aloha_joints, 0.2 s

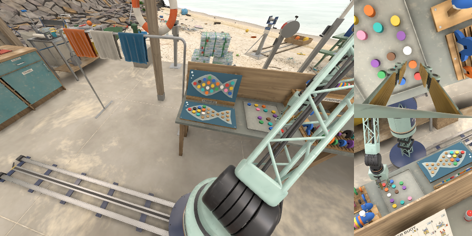R joints 77 52 90 0 38 -6, 225 -841 57, 0 0 -100, -95 -33 0, 46. Torso joints 163. Base. Camera 50 173 772, 60 -32 -73, -46 -89 0
[1.343, 0.904, 1.573, -0.002, 0.666, -0.102, 0.26, 0.163, 0.000, 0.000, 0.000]

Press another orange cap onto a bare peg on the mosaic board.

[1.341, 0.920, 1.576, -0.003, 0.646, -0.099, 0.26, 0.163, 0.000, 0.000, 0.000]
